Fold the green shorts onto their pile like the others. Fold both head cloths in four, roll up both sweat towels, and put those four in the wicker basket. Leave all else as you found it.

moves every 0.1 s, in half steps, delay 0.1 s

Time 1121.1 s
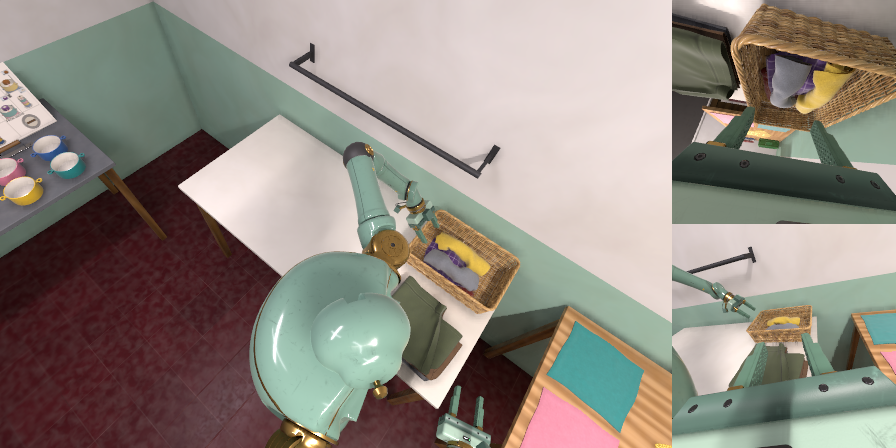C559 R599735264542520589591500458048e522723169 L607774404556571458564495577079e522685417

L460486504493500496500
L460486504493500496500
L459488502493502496500
L458488499493502496500e464494486
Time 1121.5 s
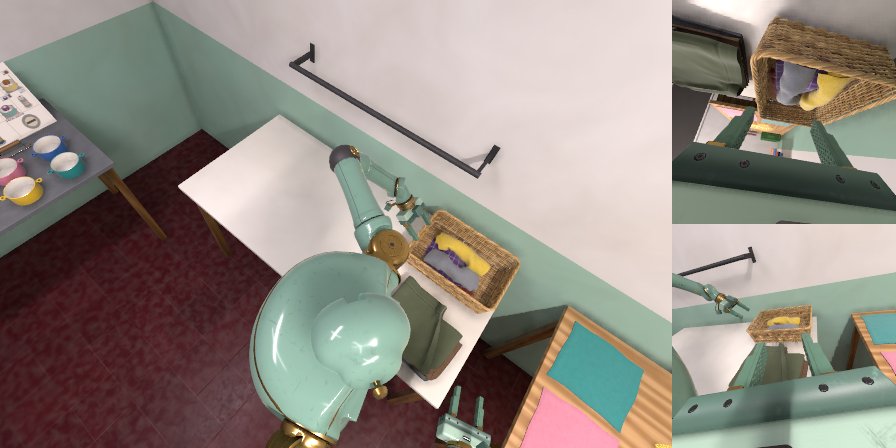C559 R599735264542520589591500458048e522723169 L598771405558568455564497577079e512685414

L459486502494500495500e469486486
L459486502496500496500e475482487
L458486499493500496500e479482487
L459486497493500496500e483480489
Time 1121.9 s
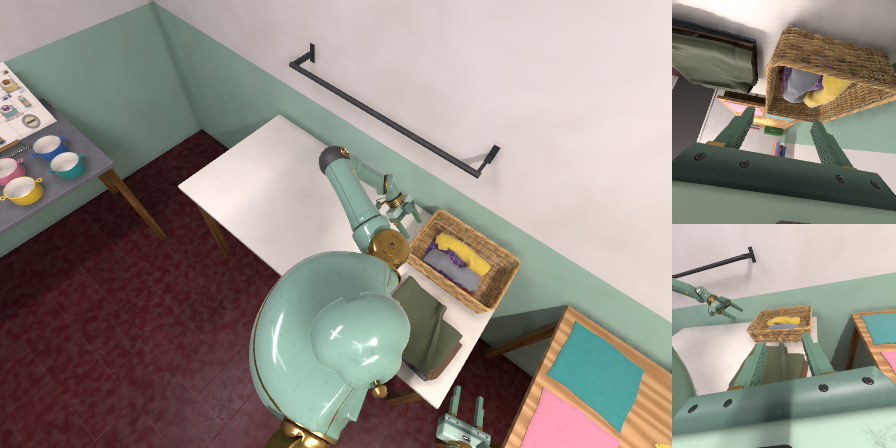C559 R599735264542520589591500458048e522723169 L588768405560564452564498577079e506682411

L462488496495502497500e492476494
L466490496495502497500e502472496
L472492497495500497500e505476498
L483492498e503484499
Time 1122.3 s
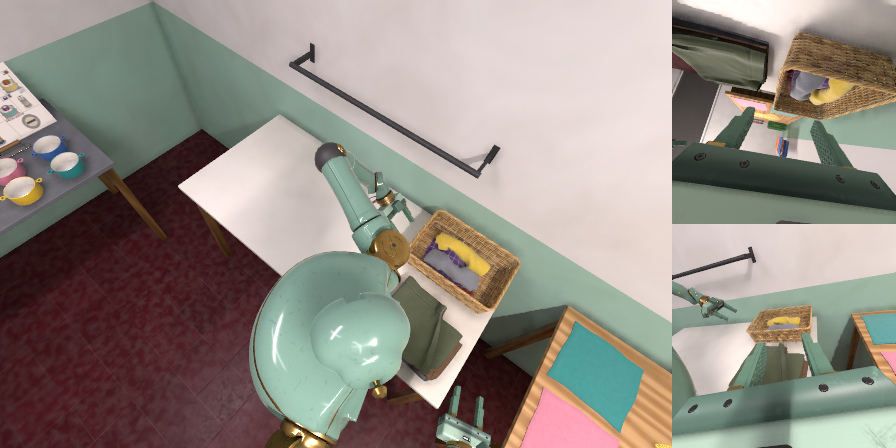C559 R599735264542521589591500457048e522723169 L580766404561560449564500577079e506676410

L489496499498500499500e503490499
Le504494500
hold
L500498500
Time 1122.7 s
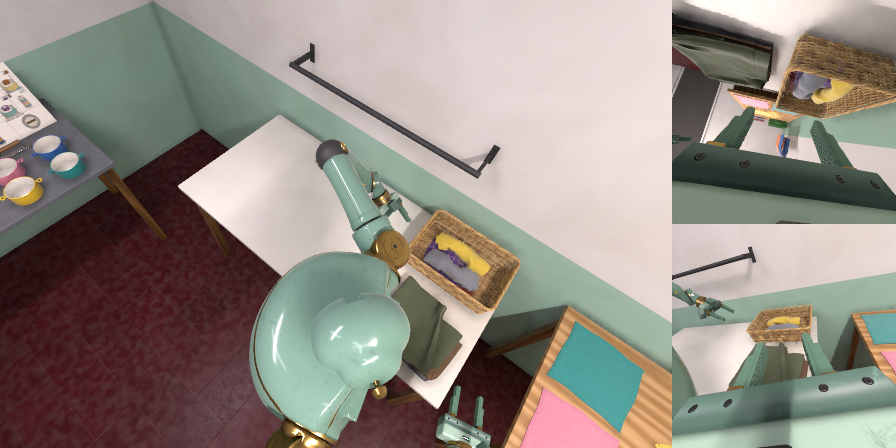C559 R599735264542521589591500457048e522723168 L578765404562559448564500577079e506674410

hold
hold
hold
hold
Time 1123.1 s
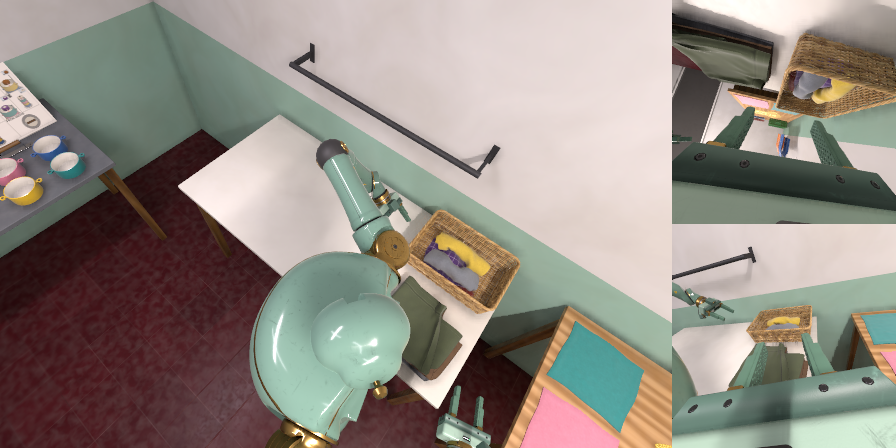C559 R599735264542521589591500457048e522723168 L578765404562559448564500577079e506674410

hold
hold
hold
hold
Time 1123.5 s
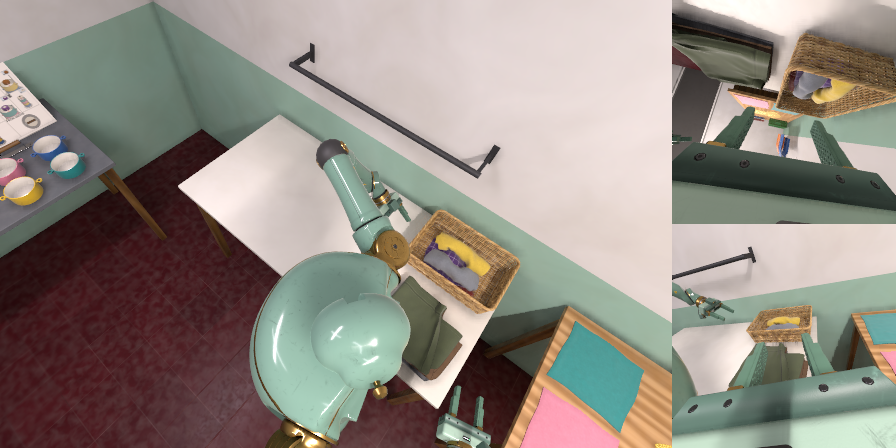C559 R599735264542521589591500457048e522723168 L578765404562559448564500577079e506674410

done
